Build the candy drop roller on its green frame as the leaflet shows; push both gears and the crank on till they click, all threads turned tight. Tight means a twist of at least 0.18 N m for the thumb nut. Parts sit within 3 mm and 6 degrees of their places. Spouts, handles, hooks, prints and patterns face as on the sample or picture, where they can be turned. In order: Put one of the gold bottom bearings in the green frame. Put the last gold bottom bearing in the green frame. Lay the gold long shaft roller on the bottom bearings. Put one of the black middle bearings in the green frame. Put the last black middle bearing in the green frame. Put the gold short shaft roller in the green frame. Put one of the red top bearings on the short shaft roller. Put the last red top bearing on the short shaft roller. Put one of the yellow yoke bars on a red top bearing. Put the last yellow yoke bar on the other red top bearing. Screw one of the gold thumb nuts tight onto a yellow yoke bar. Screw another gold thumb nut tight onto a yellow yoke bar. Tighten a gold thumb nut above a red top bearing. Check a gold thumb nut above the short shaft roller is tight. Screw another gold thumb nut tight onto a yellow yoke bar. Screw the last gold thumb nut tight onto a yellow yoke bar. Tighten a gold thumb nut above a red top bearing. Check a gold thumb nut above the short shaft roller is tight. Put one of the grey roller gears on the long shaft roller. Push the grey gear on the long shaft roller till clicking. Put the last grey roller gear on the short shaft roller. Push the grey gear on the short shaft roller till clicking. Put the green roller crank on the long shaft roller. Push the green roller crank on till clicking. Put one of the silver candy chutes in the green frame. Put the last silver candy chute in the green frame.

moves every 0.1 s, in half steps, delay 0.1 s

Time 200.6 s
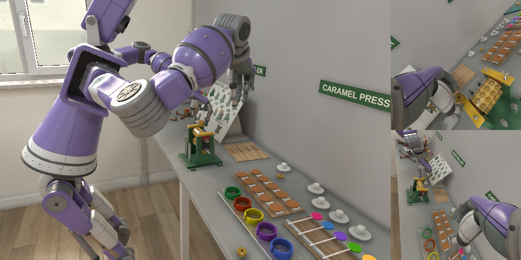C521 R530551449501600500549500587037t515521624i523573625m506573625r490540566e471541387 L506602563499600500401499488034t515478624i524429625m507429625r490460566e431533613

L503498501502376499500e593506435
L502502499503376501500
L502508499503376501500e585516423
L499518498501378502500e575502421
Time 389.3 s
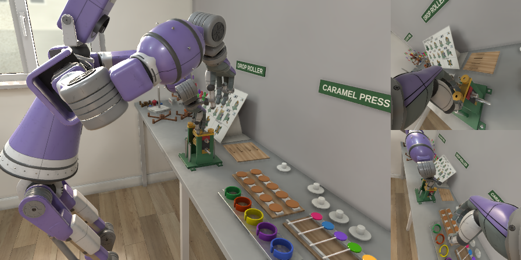C521 R514551442500600500550500587034t515522624i523571625m506572625r490540566e452533378 L504606531500600501454501411019t516470624i524436625m506436625r490460563e453534565

L499500503498618501500i499510497m500508497e446476589
L501500502498618501500r500500497
L501500502498618501500e440484574
L498500501500616500500r500499497
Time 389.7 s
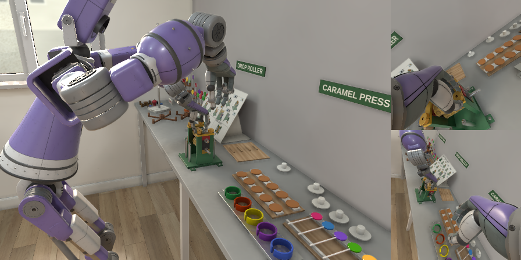C521 R514551442500600500550500587034t515522624i523571625m506572625r490540566e452533378 L504606531500600501403500475018t516470624i524437625m506437625r490460560e443531583

L498500501500604500500
L498500501498588501500e478476517
L501500502499572503500t500484495r500499498
L501500502499564503500
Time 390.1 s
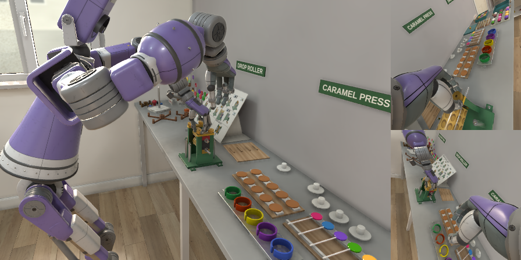C521 R514551442500600500550500587034t515522624i523571625m506572625r490540566e452533378 L503606531500600501410500543018t515469624i524436625m506436625r490459557e434527591

L503500501498560501500e496538512
L503500501498564501500r500499499
L501500502498570501500e502586510
L501500502500584500500
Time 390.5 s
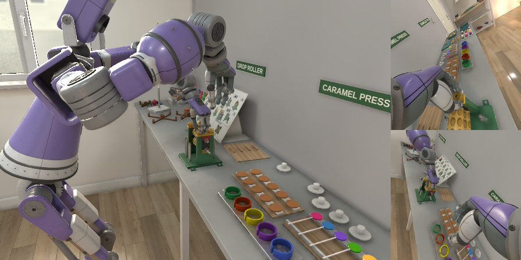C521 R514551442500600500550500587034t515522624i523571625m506572625r490540566e452533378 L504606531500600501437499578018t515470624i524437625m506436625r490458556e434532592

L501500502500598500500
L501500502500610500500
L502500499500620500500e570530408
L502500499502622499500
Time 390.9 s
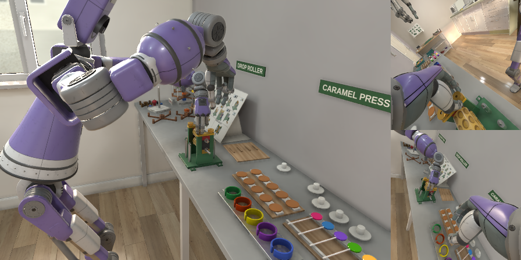C521 R514551442500600500550500587034t515522624i523571625m506572625r490540566e452534378 L504606532500600500502500600018t515470624i524437625m506436625r490457555e440546587

L500500500502620499500
L500500500502608499500
L500500500503590501500
L500498500503552501500
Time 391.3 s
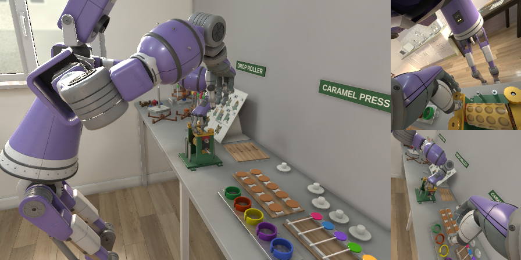C521 R514551442500600500550500587034t515522624i523571625m506572625r490540566e452533378 L504606531500600499572501569018t515470624i524437625m506437625r490457555e453549563

hold
L500498500504504499500
hold
hold
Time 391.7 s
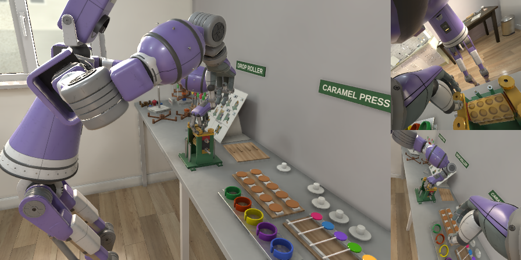C521 R514551442500600500550500587034t515522624i523571625m506572625r490540566e452533378 L504606531500600499582501557018t515471624i524438625m506437624r490457555e456549553

L500500500502498499500t500487496i499506498m500504498
L500500500502494499500t500496499i500502499m500501499
L500498500502492499500t500501500i500499500m500499500
L501498502504488499500t500501500i500498500m500499500
